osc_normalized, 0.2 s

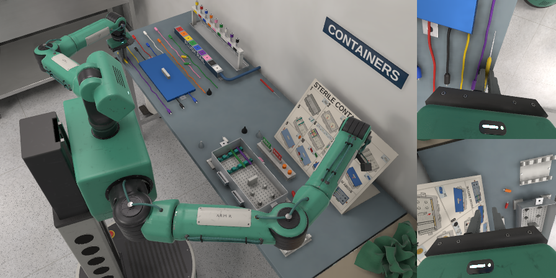R 745 -233 186, 0 0 -100, -98 -21 0, 27. L 209 814 14, 0 -1 -100, -95 -30 0, 8. Base. Camera 83 -794 1274, 21 60 -77, 94 -34 0

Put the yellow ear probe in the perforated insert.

[0.000, 0.000, 0.000, 0.000, 0.000, 0.000, 0.51, 0.007, -0.026, 0.143, 0.000, 0.000, 0.000, 1.00, 0.000, 0.000, 0.000]
